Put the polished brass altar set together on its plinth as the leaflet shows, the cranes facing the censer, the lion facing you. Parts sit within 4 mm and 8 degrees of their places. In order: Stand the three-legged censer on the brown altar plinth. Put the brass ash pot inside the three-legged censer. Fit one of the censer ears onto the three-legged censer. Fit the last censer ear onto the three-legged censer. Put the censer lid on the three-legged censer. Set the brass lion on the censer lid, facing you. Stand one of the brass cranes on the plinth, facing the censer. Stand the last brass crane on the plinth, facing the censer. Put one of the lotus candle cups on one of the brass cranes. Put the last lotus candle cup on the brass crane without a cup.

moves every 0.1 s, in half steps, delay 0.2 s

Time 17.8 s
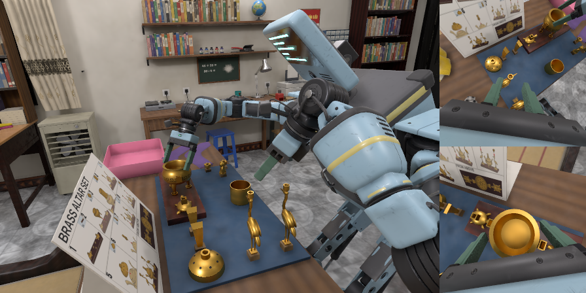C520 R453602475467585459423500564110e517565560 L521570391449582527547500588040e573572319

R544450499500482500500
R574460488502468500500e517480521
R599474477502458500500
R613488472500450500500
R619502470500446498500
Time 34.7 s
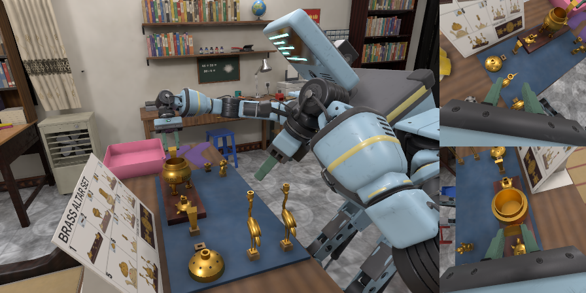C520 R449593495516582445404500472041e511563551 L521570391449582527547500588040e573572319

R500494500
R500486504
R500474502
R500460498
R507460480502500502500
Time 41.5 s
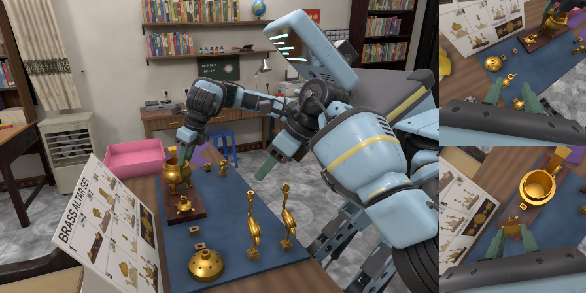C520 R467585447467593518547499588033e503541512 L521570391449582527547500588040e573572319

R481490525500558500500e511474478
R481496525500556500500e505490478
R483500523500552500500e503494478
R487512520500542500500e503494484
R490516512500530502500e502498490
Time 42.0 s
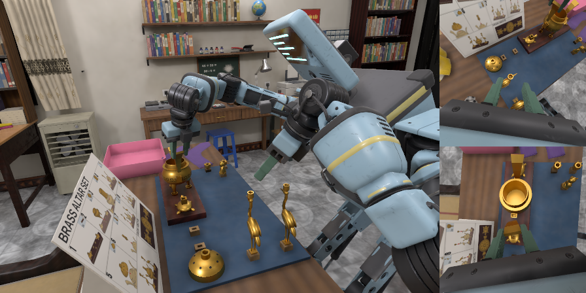C520 R462582454481593533586499551033e506534506 L521570391449582527547500588040e573572319

R494518506500516502500
R498514502500506500500
R500508502
hold
hold
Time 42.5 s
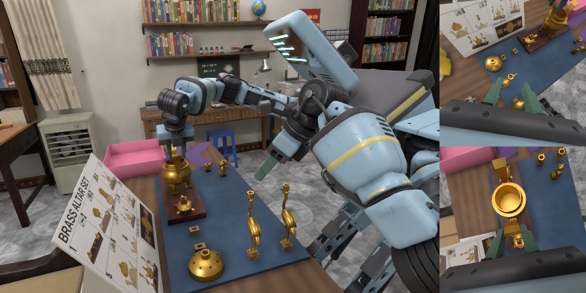C520 R460586457489593536596500528033e506534503 L521570391449582527547500588040e573572319

hold
R500502500
R498504502502502502500
R498506502
R500508500
R500512500
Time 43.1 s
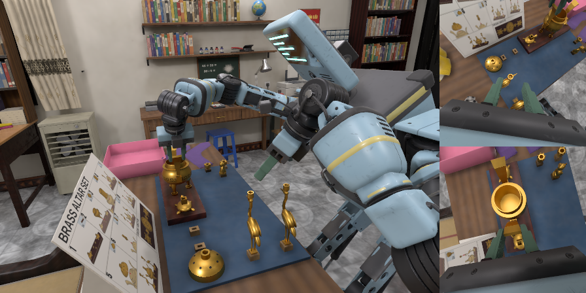C520 R459587457489592537596500528033e505535503 L521570391449582527547500588040e573572319

R500516500
R500518500
R500518500
R500514500
R500510500
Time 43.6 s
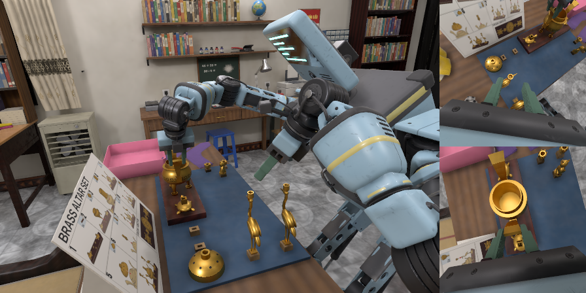C520 R459591457489592537596500528033e505536504 L521570391449582527547500588040e573572319

hold
hold
R500500500
hold
R500500500500500500525
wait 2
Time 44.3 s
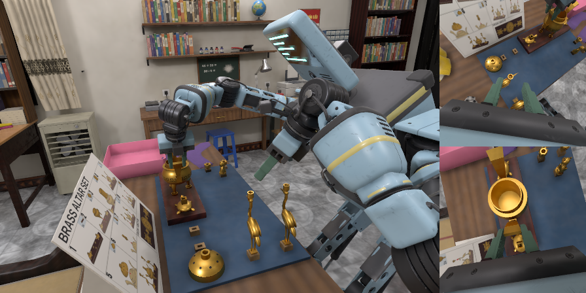C520 R459593457489592537596500528033e504538504 L521570391449582527547500588040e573572319

hold
hold
R500490498
R502478494500500500490
R504464488500496500500
R507458482502488500500
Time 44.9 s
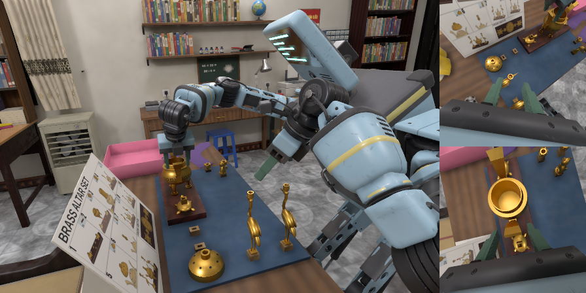C520 R459592457489592537596500528058e504537504 L521570391449582527547500588040e573572319

R509466472502474500500
R509480462504460502500
R511494456504450502500
R514502450504444502500
R514508448504444502500
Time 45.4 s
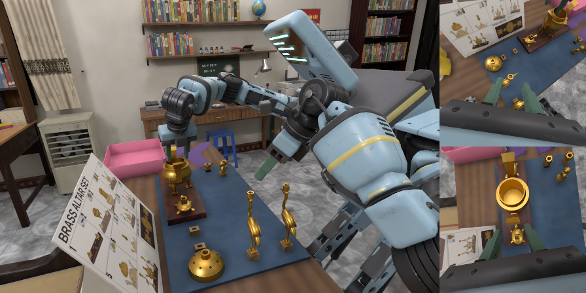C520 R461584451482592536589500545048e506533500 L521570391449582527547500588040e573572319

R514512448504444504500
R516514448502444504500
R516514448502442504500
R516516448502442504500e500498498
R516518448502444504500
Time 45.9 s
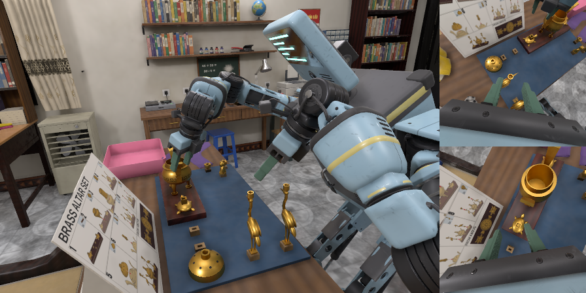C520 R465586437463590524554499584048e507533498 L521570391449582527547500588040e573572319

R516516446500444504500
R516516446500444504500
R518518449500444504500
R518518447500444504500
R520518447498442504500
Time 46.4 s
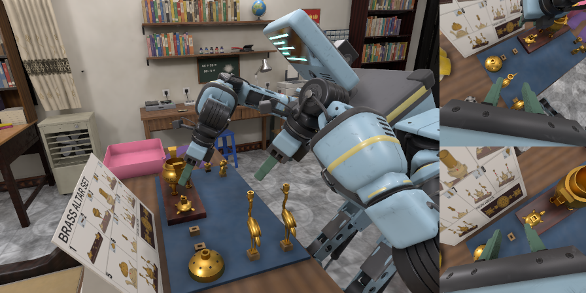C520 R469590423453588502503499600048e506534498 L521570391449582527547500588040e573572319

R520518447498442504500
R520520449498444504500e494518502
R520520449498444504500e494520502
R522520449498444504500e494522500
R522520449496444504500
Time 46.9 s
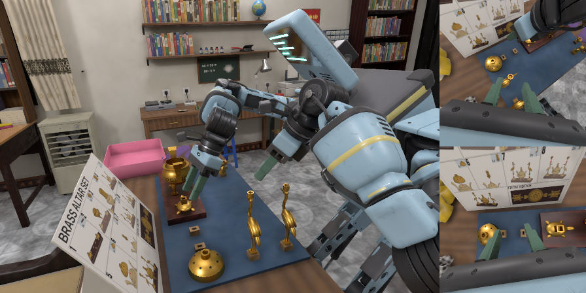C520 R475595408455586476451499587048e504539498 L521570391449582527547500588040e573572319

R524522449496442502500
R524522451496442502500
R524526453496442502500
R521528457496446502500
R519532463496452502500
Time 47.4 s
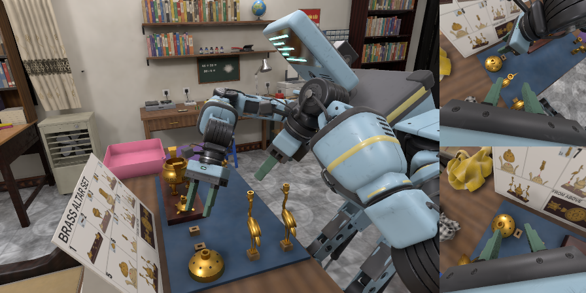C520 R481601394473584454413499550048e502547497 L521569391449582527547500588040e573572319

R515536468496460502500
R509530478498476500500
R504522488500488500500
R502510496
R498504500
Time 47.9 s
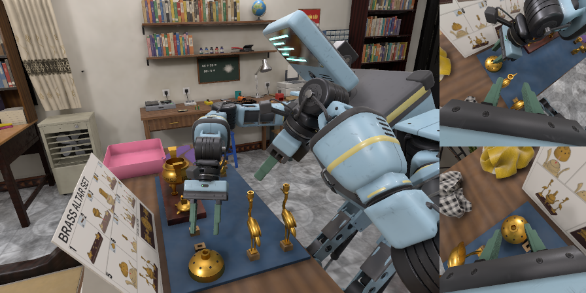C520 R486610385493583444401500513048e502559492 L521570391449582527547500588040e573572319

hold
hold
R500506498
R500514494
R498526490
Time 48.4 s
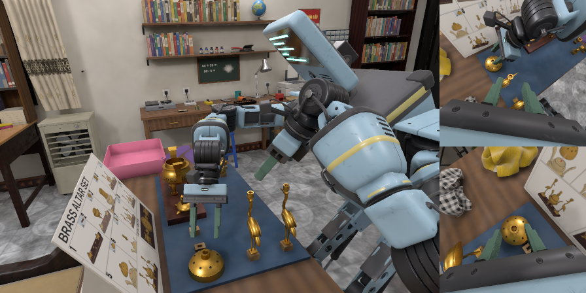C520 R486611384494583444401500511048e502560491 L521570391449582527547500588040e573572319

R498534488498500500500
R498538488
R498534490
R498524492
R498516496500500500460
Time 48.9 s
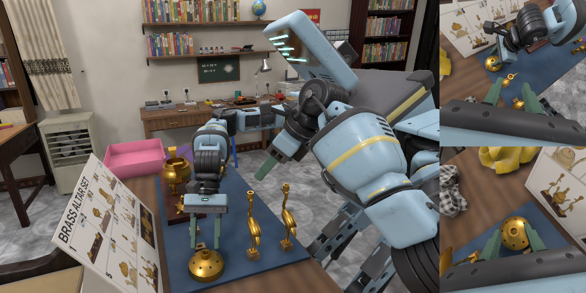C520 R486618382494582443401500511048e502565489 L521570391449582527547500588040e573572319

R500508498500500500460
R500500500500500500460
R500498500500500500467
hold
hold
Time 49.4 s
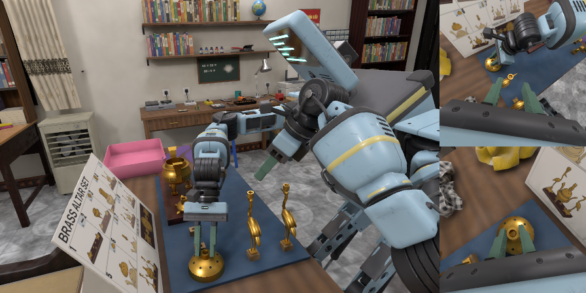C520 R485622381494582443401500511023e502567487 L521570391449582527547500588040e573572319

hold
R500490500
R500478504
R495456518e495470518
R489440536500502500500
R480426557
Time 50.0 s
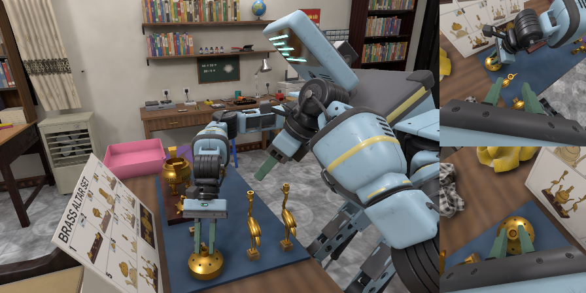C520 R485619381494582444401500511023e502566488 L521570391449582527547500588040e573572319

R478422573500502500500
R473424581500504500500
R471426585
R471430587500502500500
R469430591500504500500e508472576
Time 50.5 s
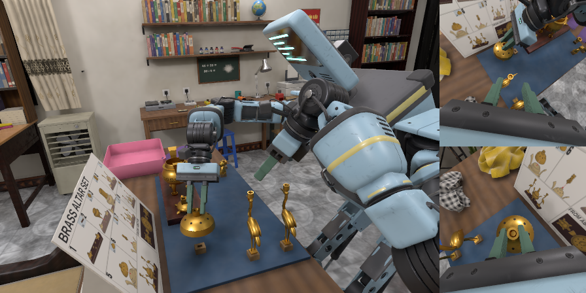C520 R479600399492582444401500514023e500555504 L521570391449582527547500588040e573572319

R469432593e512472574
R469436593500502500500e516478575
R467438593500504500500e518484571
R467440595e520486567
R469444597500502500500e522486563
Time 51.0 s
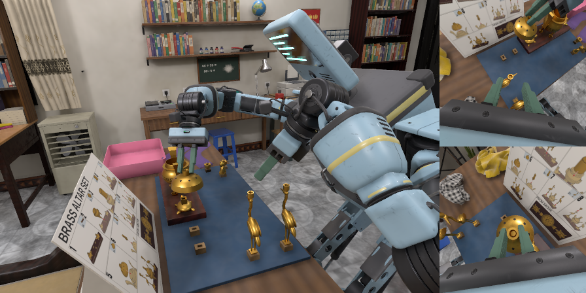C520 R471582423491582444401500516023e503548524 L521570391449582527547500588040e573572319

R467448599500504500500
R465456603500504500500
R465464603
R465482603500504500500
R467504599
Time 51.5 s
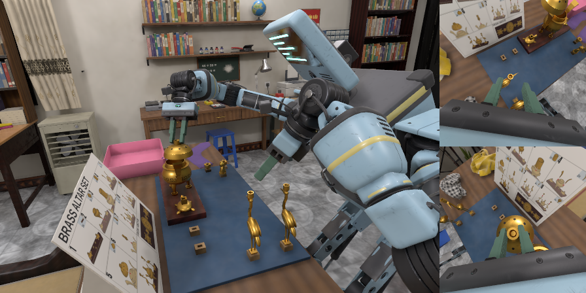C520 R461568451489582444402500519023e509546541 L521570391449582527547500588040e573572319

R471534585500504500500e522518547
R476556567
R485564542500502500500
R493560522
R498542508
